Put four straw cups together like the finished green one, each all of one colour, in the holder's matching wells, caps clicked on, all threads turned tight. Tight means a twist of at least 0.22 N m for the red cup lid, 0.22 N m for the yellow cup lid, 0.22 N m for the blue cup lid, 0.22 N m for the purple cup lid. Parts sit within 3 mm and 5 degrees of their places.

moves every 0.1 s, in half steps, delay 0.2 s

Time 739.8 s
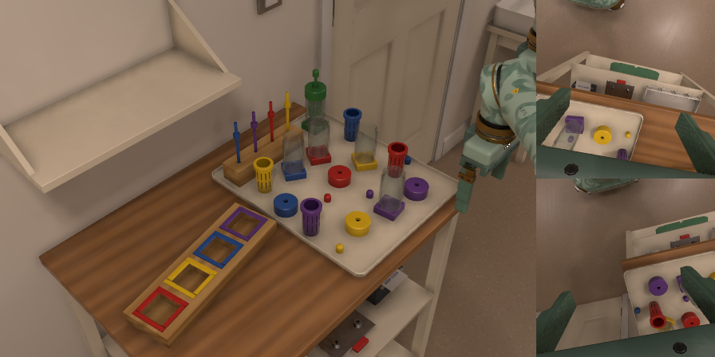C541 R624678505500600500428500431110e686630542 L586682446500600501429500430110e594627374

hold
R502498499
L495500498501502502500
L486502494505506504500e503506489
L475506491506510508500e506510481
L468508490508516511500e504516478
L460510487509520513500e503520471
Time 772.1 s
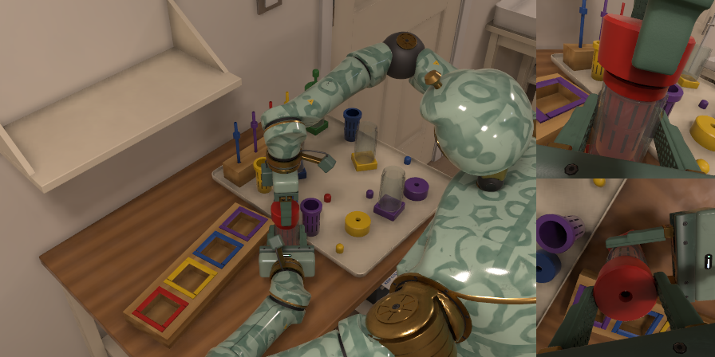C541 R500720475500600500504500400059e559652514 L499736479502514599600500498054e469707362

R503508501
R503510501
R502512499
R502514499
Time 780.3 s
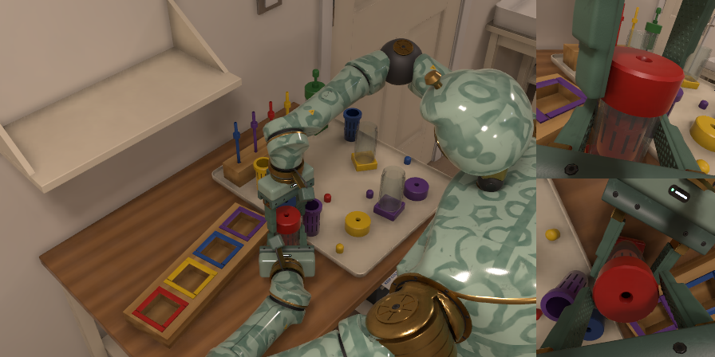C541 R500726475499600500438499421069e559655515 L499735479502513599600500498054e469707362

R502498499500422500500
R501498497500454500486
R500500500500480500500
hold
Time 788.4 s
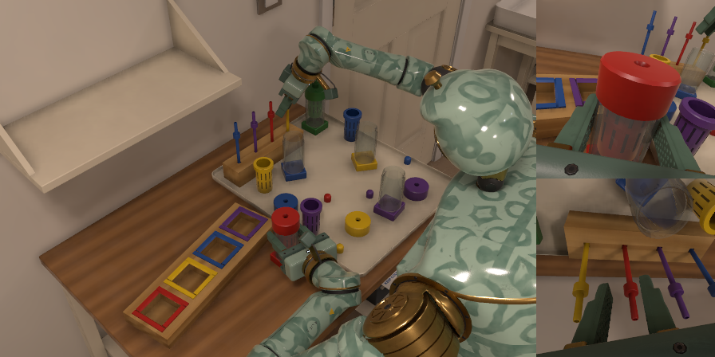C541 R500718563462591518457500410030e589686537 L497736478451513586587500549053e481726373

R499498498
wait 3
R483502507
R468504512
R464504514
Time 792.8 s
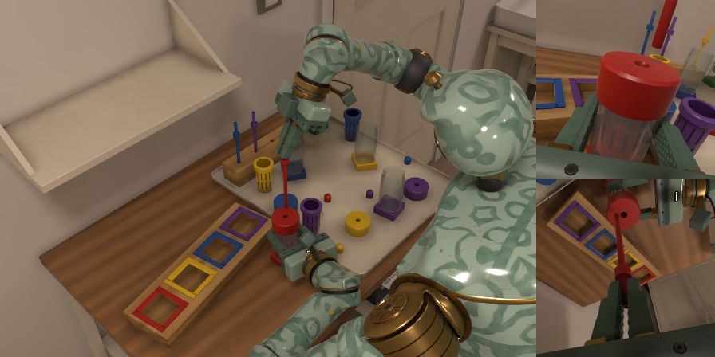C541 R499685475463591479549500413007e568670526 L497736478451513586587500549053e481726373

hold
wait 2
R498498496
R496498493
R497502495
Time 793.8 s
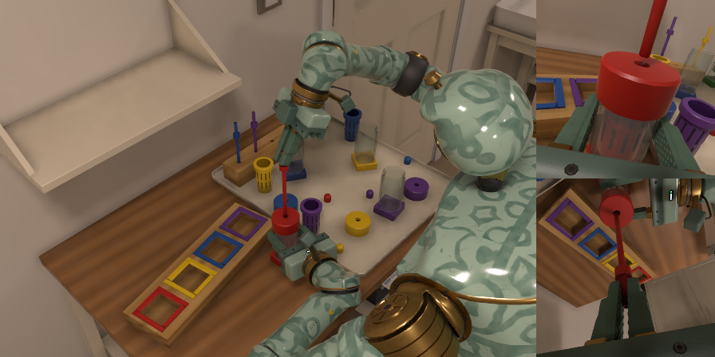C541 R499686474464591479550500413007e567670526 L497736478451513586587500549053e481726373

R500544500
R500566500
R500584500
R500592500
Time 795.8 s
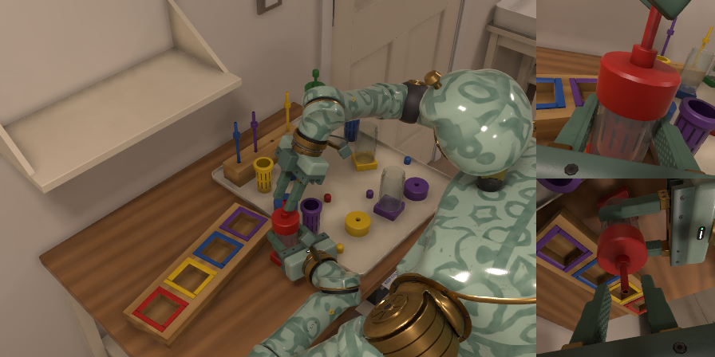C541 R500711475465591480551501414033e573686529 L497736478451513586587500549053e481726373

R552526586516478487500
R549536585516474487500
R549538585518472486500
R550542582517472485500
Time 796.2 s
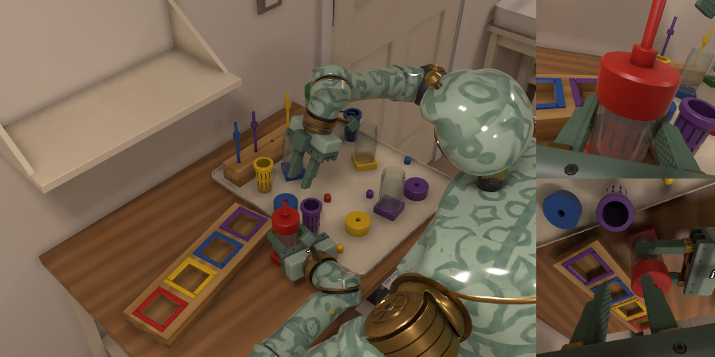C541 R509713491473595484562505422033e583683535 L497736478451513586587500549053e481726373

R548548579517472485500
R542560573515474485500
R538568564513474486500
R530578550512476485500
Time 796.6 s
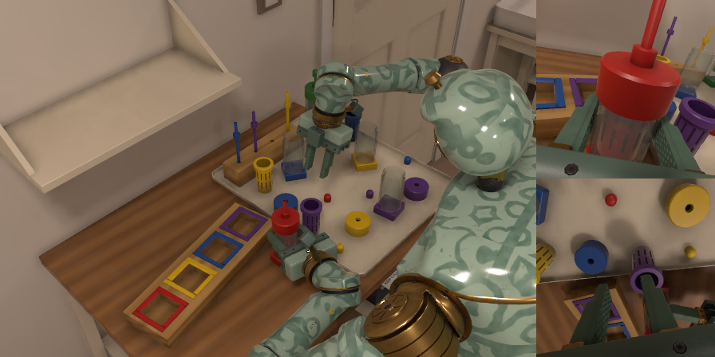C541 R520724511487599492580505440033e595681539 L497736478451513586587500549053e481726373

R521582536510480486500
R512572519507484492500
R506556508504490495500
R504530503503496496500
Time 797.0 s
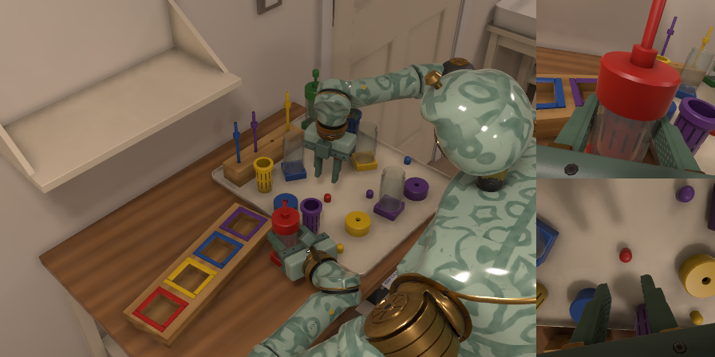C541 R526741520498600498589501454033e597685539 L497736478451513586587500549053e481726373

R500508500502498499500
hold
hold
R502518499
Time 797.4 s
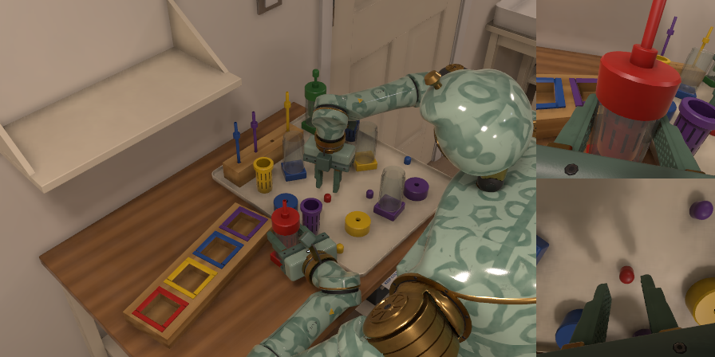C541 R527746521500600499591500458033e596687539 L497736478451513586587500549053e481726373

R502534499
R502536499
R501530497502502499500
R501520497
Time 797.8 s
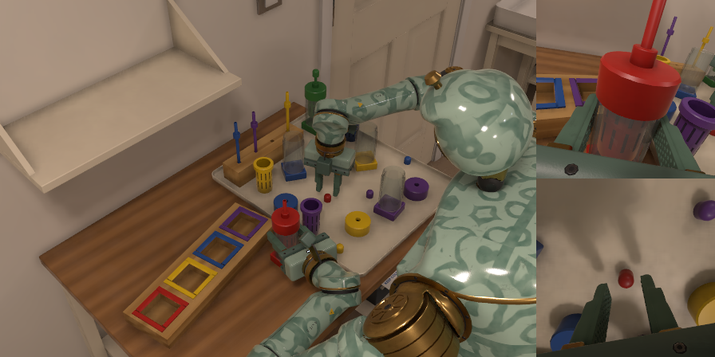C541 R527751521500600499591500458033e597690539 L497736478451513586587501549053e481726373

R502512499
hold
R500500500
R499498498501500502468
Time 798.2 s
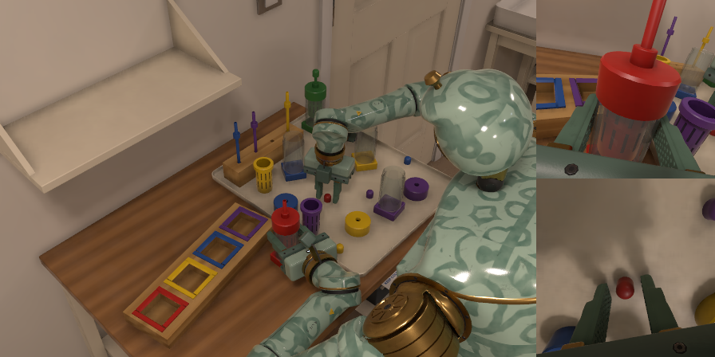C541 R527755521500600500590500457033e596691538 L497736478451513586587500549053e481726373

hold
hold
hold
R500494500
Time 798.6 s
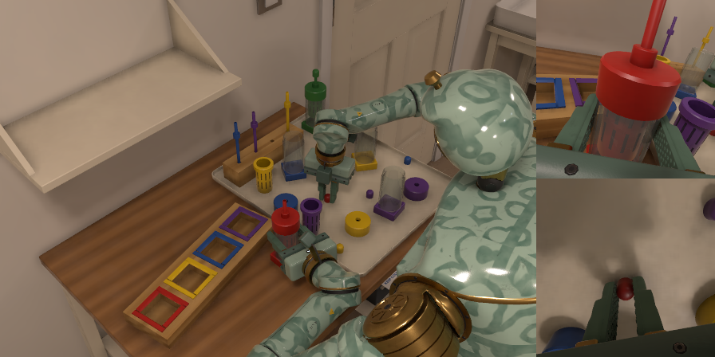C541 R527755521500600501590500457017e596691538 L497736478451513586587500549053e481726373

R497466495
R493434486
R482418465
R471416445499498498500
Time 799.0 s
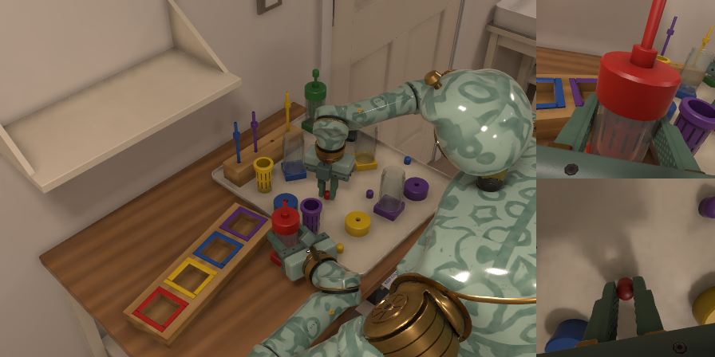C541 R526748519499600501590501457017e596688539 L497736478451513586587500549053e481726373

R463420434
R459424426
R456426424
R456428424
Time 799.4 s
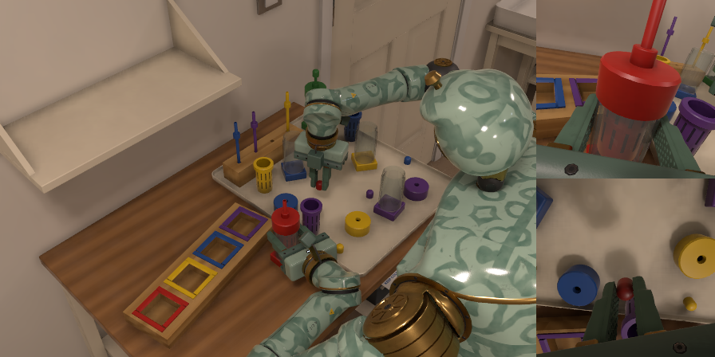C541 R518731506500600501591500458017e584679536 L497736478451513586587500549053e481726373

R458430423
R457430421
R456432424
R457438426
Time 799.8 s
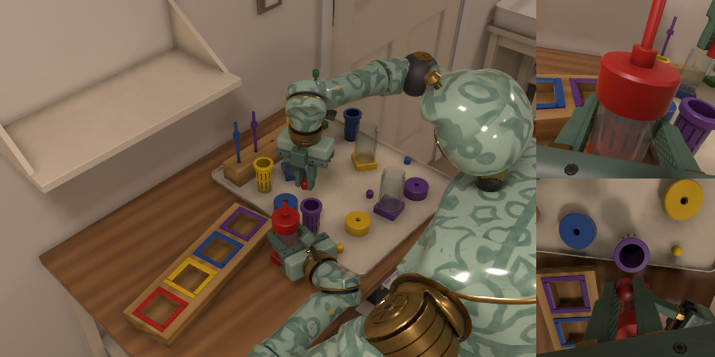C541 R509715489500600501591500458017e569670527 L497736478451513586587500549053e481726373

R464456435
R471476449
R486492473
R495498491
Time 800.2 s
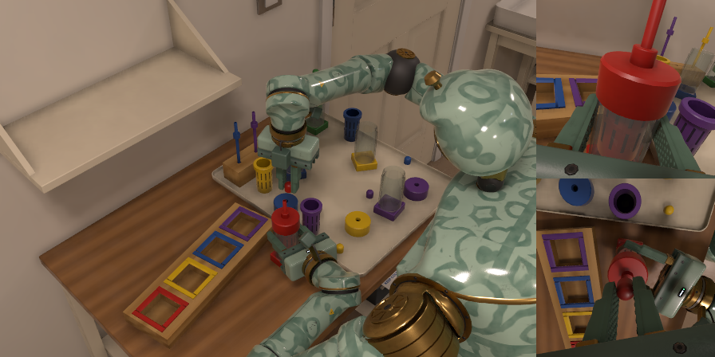C541 R501706476500600501591500458017e558664517 L497736478451513586587500549053e481726373

hold
hold
hold
hold
R501500502
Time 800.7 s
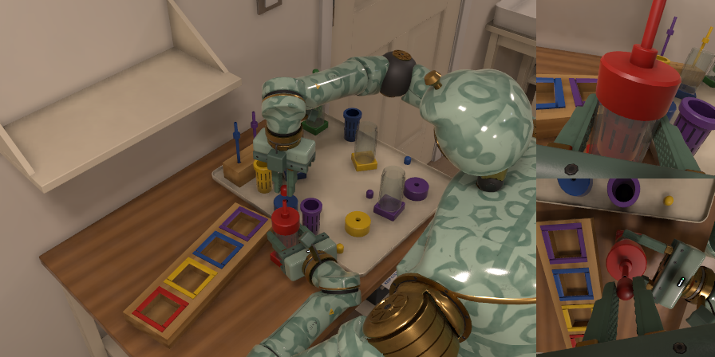C541 R500706475500600500591500458017e558664516 L497736478451513586587500549053e481726373

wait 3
R502510499
R501520497
R499524498
R500522500
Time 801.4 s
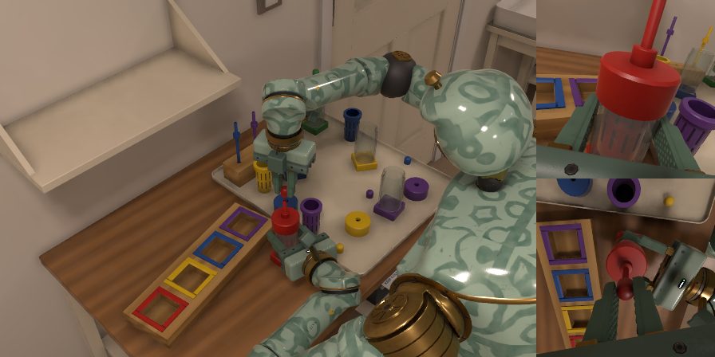C541 R500708475500600500591500458017e558665516 L497736478451513586587500549053e481726373

R500520500
R500520500
R500516500
R502510499
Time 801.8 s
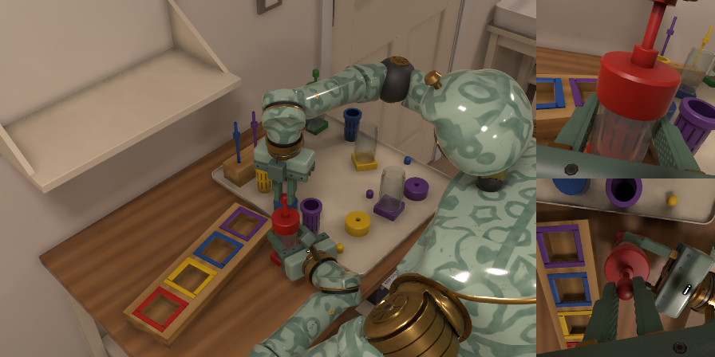C541 R500713475500600500591500458017e558668517 L497736478451513586587500549053e481726373

R500510500
R500512500
hold
hold
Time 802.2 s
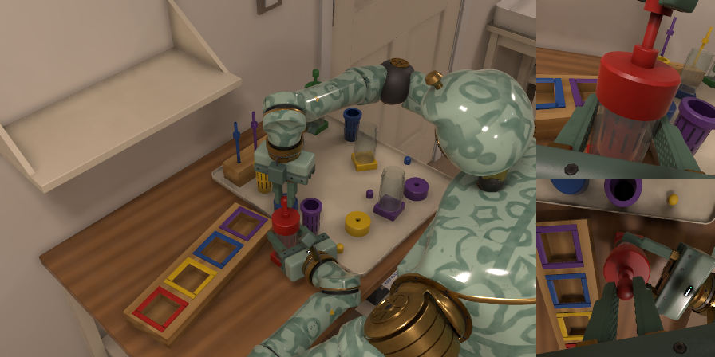C541 R500713475500600500591500457017e558669517 L497736478451513586587501549053e481726373

R498500501
hold
R500500500
hold
hold
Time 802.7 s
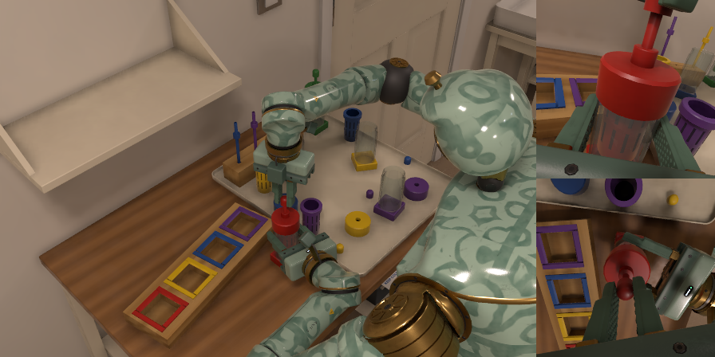C541 R500713475500600500591500458017e557668517 L497736478451513586587500549053e481726373

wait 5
R500500500500500500517
hold
hold
hold
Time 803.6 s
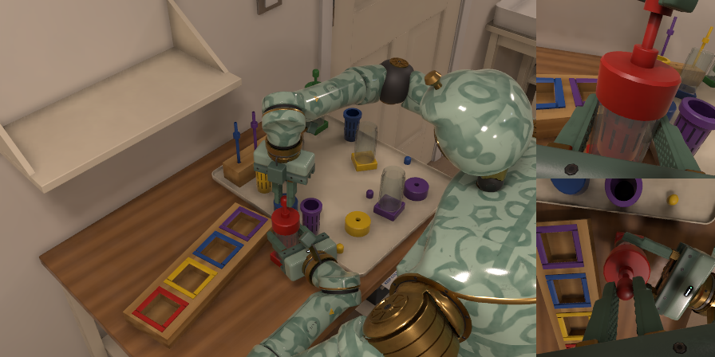C541 R500713475500600500591500458033e557669517 L497736478451513586587500549053e481726373

R502498499 L502498499
R503480501 L500478500
R505458502 L498448496499498498500
R531456516500496500500 L481438476500496500500
R566470536500492500500 L457448448501494502500
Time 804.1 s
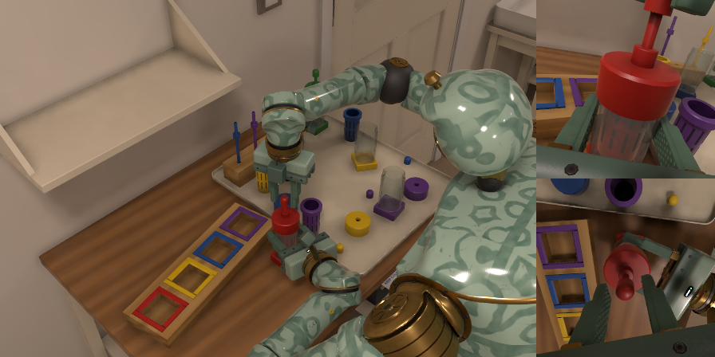C541 R500712475500600500591500458034e558668517 L497734478451514586587500549053e480726374

R586492548500488500500 L442468428501492502500
R590512552500486500539 L435484419500488500500e478458410
R592522551501484497500 L432494418500488500500
R592526551501484497500 L432498418500488500500
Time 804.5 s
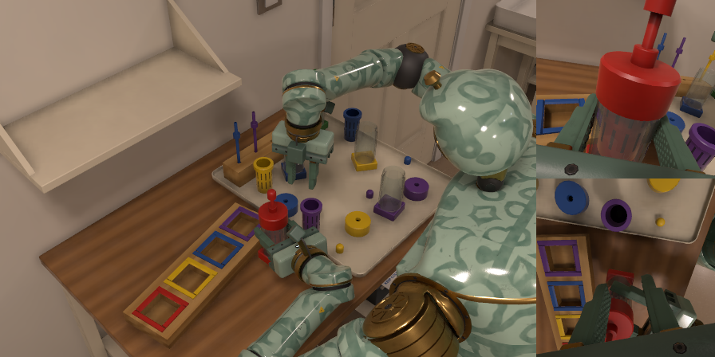C541 R514706483499600500593501464035e572665528 L488724466447514584585500553053e475718359

R592528551499484498500 L432500416500486500500
R592528551499484498500 L432500416500486500500
R592528551501484497500 L432500421500488500500
R592528551501484497500 L430500422501488502500
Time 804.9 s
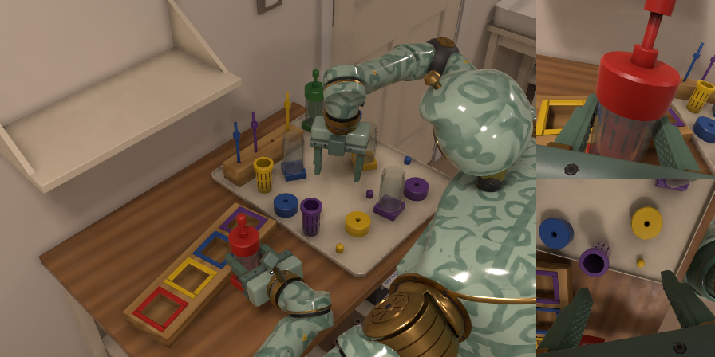C541 R533711494499600500597501475073e593669538 L473723448439515578579500561053e475707338

R589528550501484497500 L425500429501490502500
R588528549501486497500 L421500440500492500500
R576524542499490498500 L426498462
R560520534499494498500 L439498487498498501500
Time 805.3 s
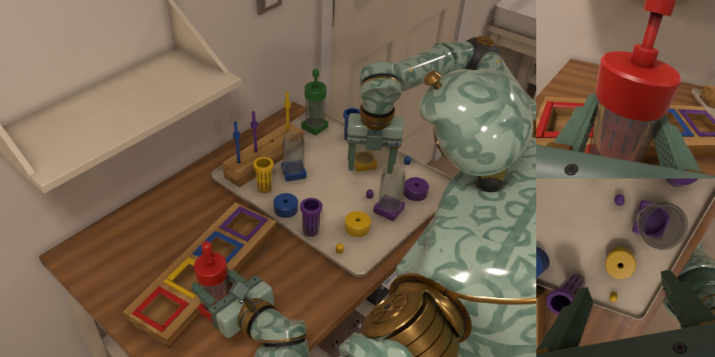C541 R550716503500600500599500485073e610671542 L459723434434514574575500567053e478697326

R538512521502496499500 L462498500
R515504508502498499500 L485500501
hold
R500500500
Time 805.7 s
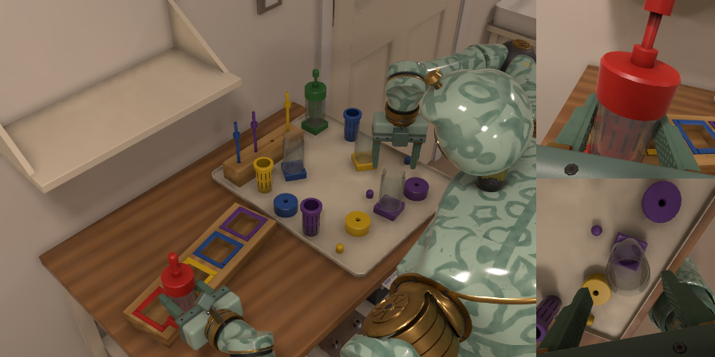C541 R563721511500600500600500491073e628673541 L446723429433515572573500568053e480692321

hold
L502498499
R502506499 L495498503
R501530497 L475500517
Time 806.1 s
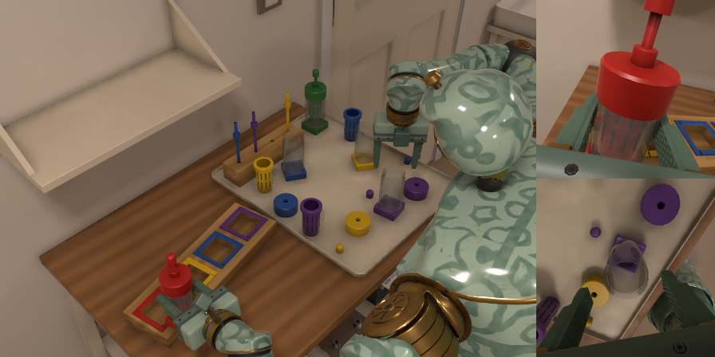C541 R563721511500600500600500491073e628673541 L446723429432515572573500568053e480692321

R501552497 L454500533e480508531
R500556500 L443500541e476508537
R502546499 L443504539501502502500
R504530498 L464512526
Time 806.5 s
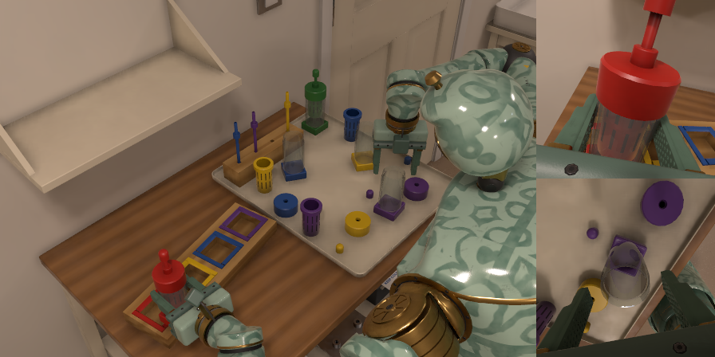C541 R563728510501600500600499491073e628677541 L439723434433514572573500568053e476694327

R502514499501500502460 L481520512
R502506499498500501460 L495524503
R502502499500500500460 L500528500
R502500499500500500490 L504532498499500498500
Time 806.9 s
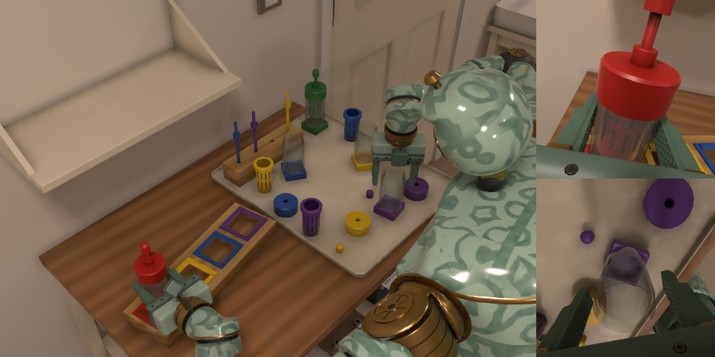C541 R563734510500600500600500491056e629679541 L431727439433514573574500568053e475697331

R500500500500500500490 L504524498499500498519
R500500500500500500490 L504514498
hold
hold
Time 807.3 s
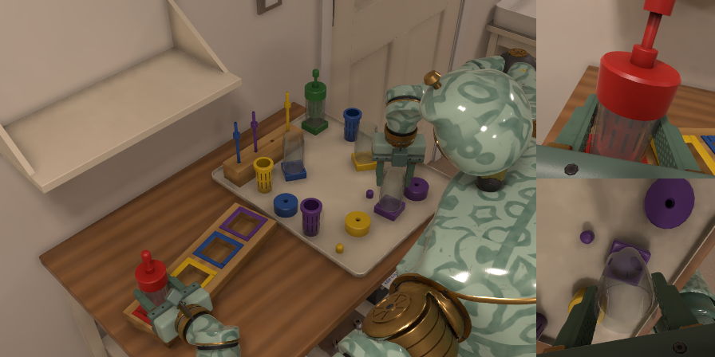C541 R563734510500600500600500491054e629679541 L432732439433513573573500568073e475699332

R502490499
R499462498500498500500
R489436492500492500500 L507498492
R467422481500486500500 L529498469
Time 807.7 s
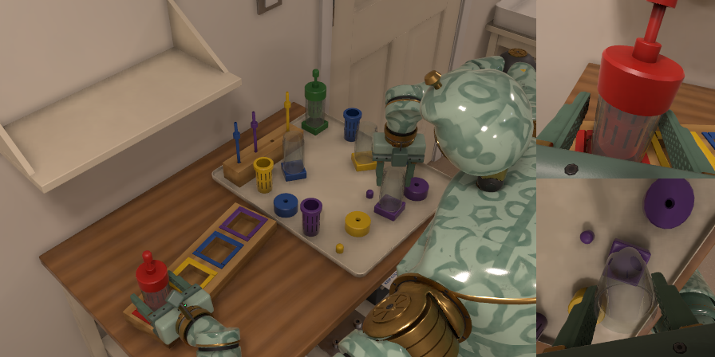C541 R563733510500600500600500491054e628678541 L432733439433514573574500568072e475699332

R447424467500480500500 L553498450
R429438456500474500500 L575498450500502500500
R420454451500472500500 L594500469500508500500
R415464450500472500500 L606502508503522501500
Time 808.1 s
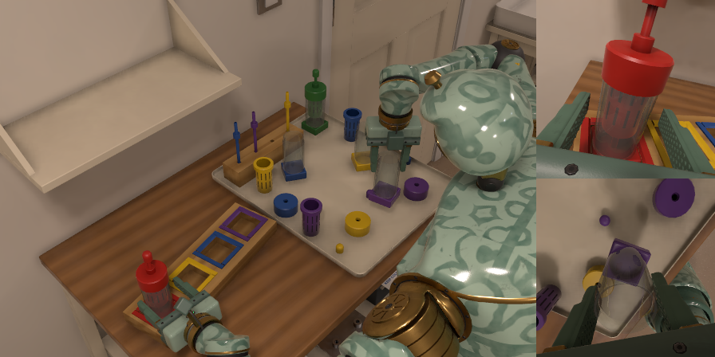C541 R555717505500600500600500503054e613671542 L440732432433514573574500568072e479696324

R412470449499470503500 L610504542503536501505e497510508
R410472448499468503500 L609506563500544500500
R410472448501468502500 L607504571500548500500
R411474447501468502500 L608504572500552500500
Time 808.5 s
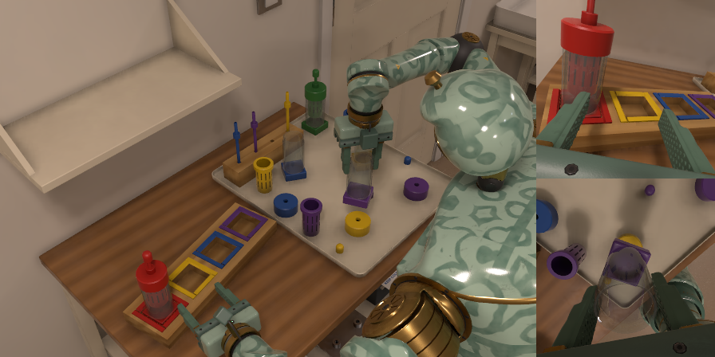C541 R539710496501600500597499522054e595667539 L459733433444514582583500556074e480697323

R411478447499468503500 L609504572500552500500
R411494450499468503500 L606504569500550500500
R416516451499468503500 L599504564500544500500e480522558
R429548458501470502500 L581504552500532500500e481518555
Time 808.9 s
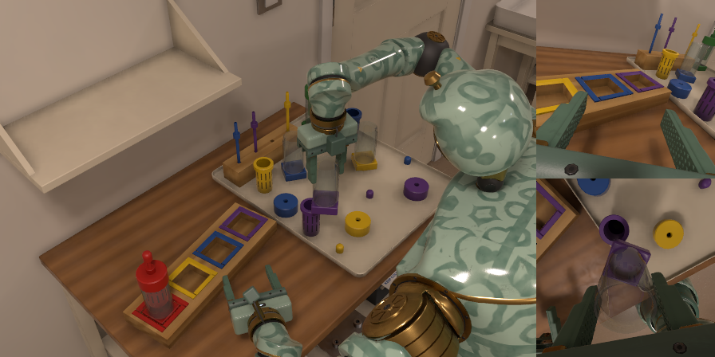C541 R517705483501600500588499548054e570660526 L484735450480514597598500520077e476704333

R446576470501472502500 L561502538500522500500
R466594482499474503500 L533500519
R479598491499478503500
R491588496498484501500 L503498501
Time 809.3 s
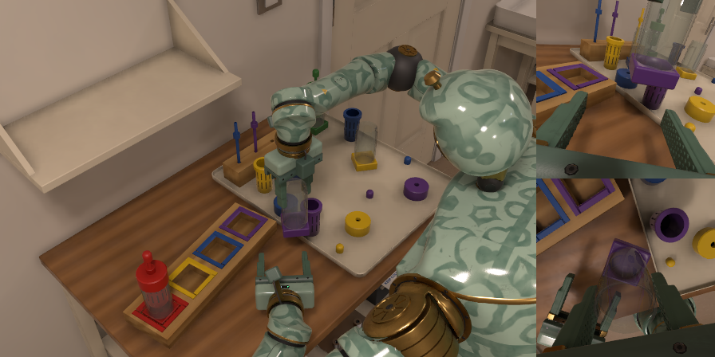C541 R503717475501600500575499566054e559667518 L499736460501514599600500499077e474707342

R497570499500490500500
R501546502501494502500
R501526502
hold
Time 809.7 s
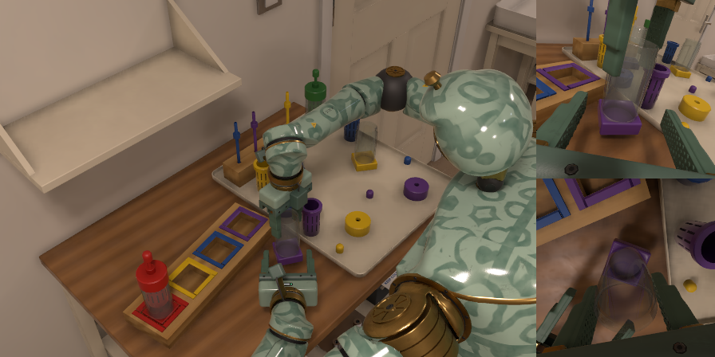C541 R501734474501600500568500574054e558676518 L500736461501514599600500499077e474707342

R502504499
hold
hold
R500498500
hold
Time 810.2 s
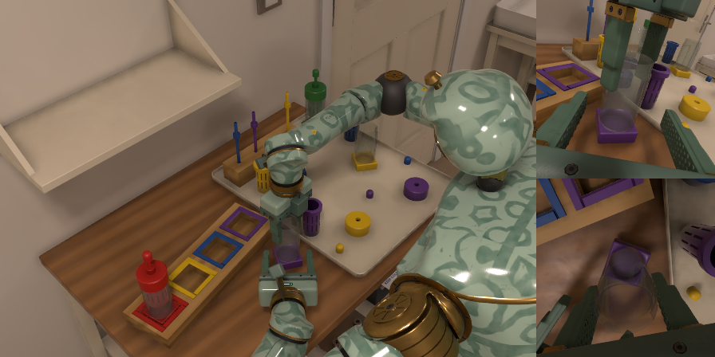C541 R501735474500600500567500574054e558676518 L500736461501514599600500499077e474707342

hold
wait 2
R502500499500500500516
hold
hold
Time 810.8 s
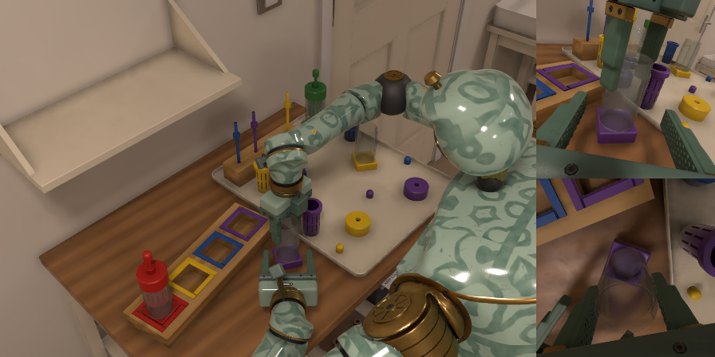C541 R501735474500600500567500574068e558676518 L500736461501514599600500499077e474707342

hold
R500488500
R502466499
R508446507500498500500 L500498513
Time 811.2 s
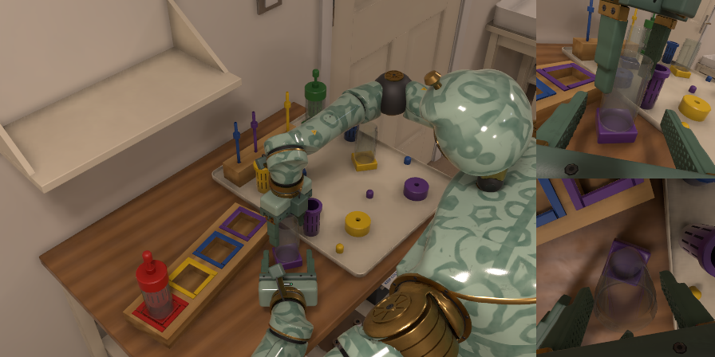C541 R501735474500600500567500574070e558676518 L500736461501514599600500499077e474707342

R517438525500492500500 L501498545
R529448543499486498500 L502500569
R542468564499478498500 L501500576
R550490571500472500500 L501500563
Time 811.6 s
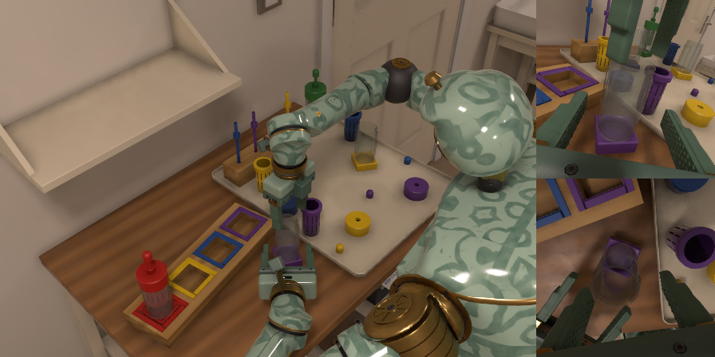C541 R504723479500600500563500578070e563668522 L500736469502514599600500498077e472709351

R549510569500472500500 L501500540
R539526554500476500500 L501500520500500500460
R524538533502484499500 L501498506500500500460
R509534513502490499500 L500498500500500500460
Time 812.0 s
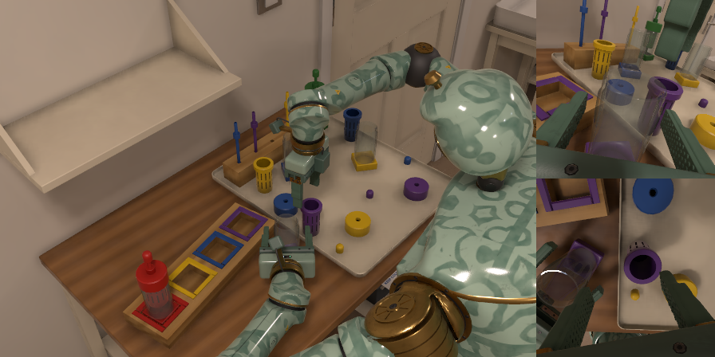C541 R514725493500600499547501588070e576668531 L500736479502514599600500498063e471711360

R504518503 L500498500500500500490
L500500500500500500490
L502500499500500500490
hold
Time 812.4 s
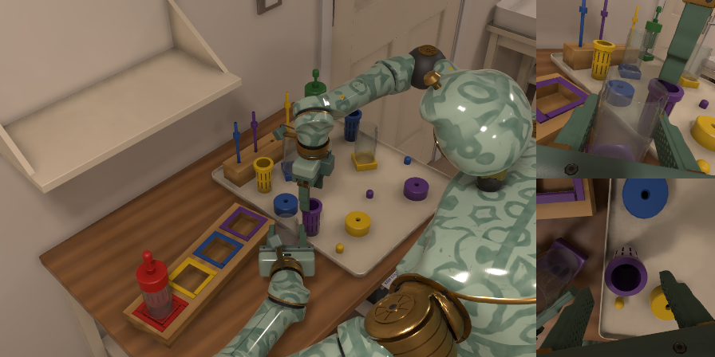C541 R515729495500600500543500590070e577670532 L499736479502514599600500498054e471711361

R500498500
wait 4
R502520499
R502540499
R500538500
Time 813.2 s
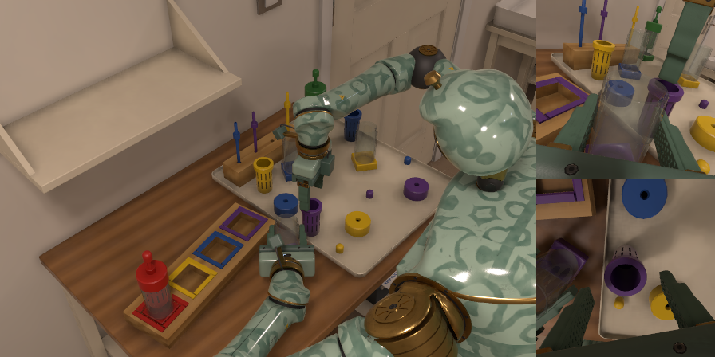C541 R515729495500600500543500590070e577671532 L500736479502514599600500498054e471711361

R500522500
R502508499
R502502499
hold
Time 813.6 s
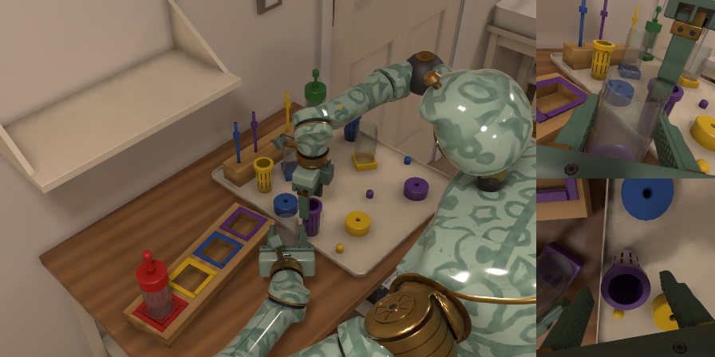C541 R515736495500600500543500590070e577674532 L500736479502514599600500498054e471711361

R500500500498498501460
R500500500498498501460
R502498499500500500460
R502498499500502500490
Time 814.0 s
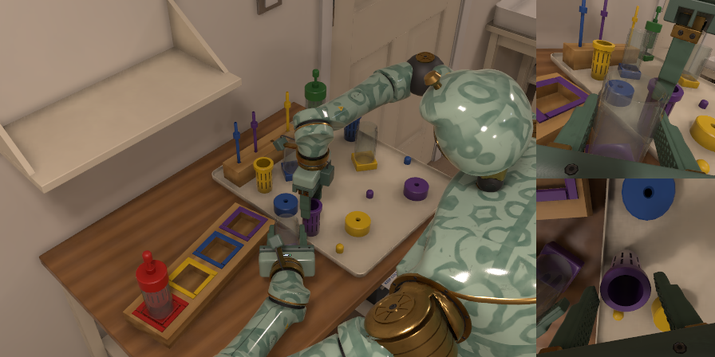C541 R515737495500600499542501591049e577674532 L500736479502514599600500498054e471711361

R500494500500500500490
R500464500500500500490
R501430497
R498404492
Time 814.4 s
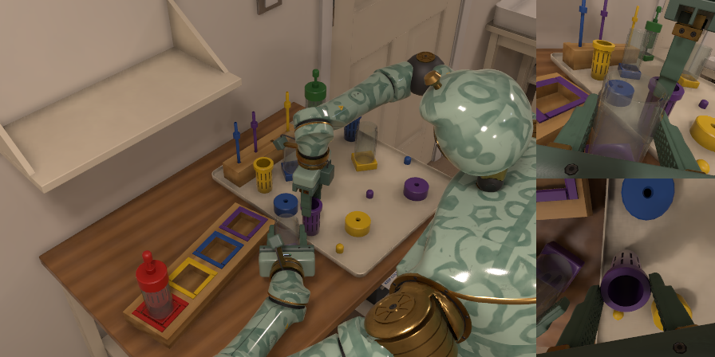C541 R515734495500600499542501591049e577673532 L500736479502514599600500498054e471711361

R493394486
R482394473
R470404459
R456436437
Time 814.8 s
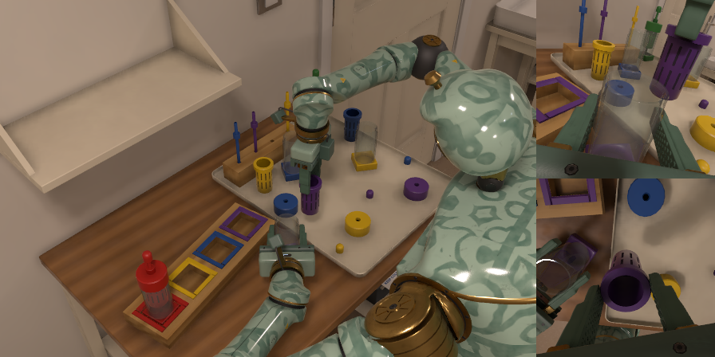C541 R513712492500600499543501590049e575660529 L500736479502514599600500498054e471711361

R447468424
R451500431
R463516451
R483516475
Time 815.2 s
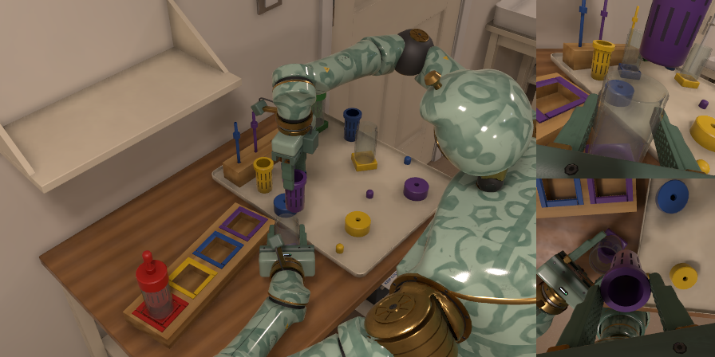C541 R503704478501600500543500590049e563654518 L500736479502514599600500498054e471711361

hold
hold
hold
R501500497
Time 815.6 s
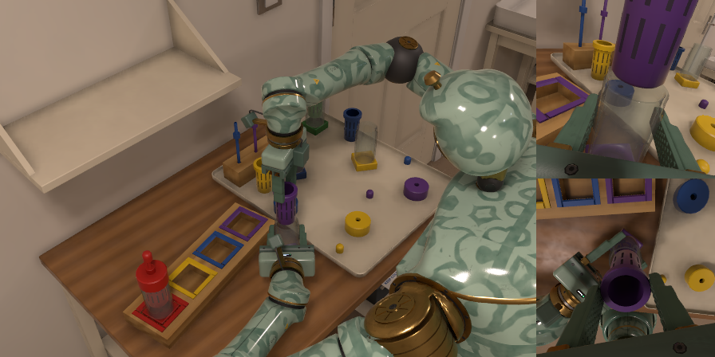C541 R500706475500600499543501590049e560656516 L500736479502514599600500498054e471711361

R500500496
R501504497
R502510499
R502522499
R502532499
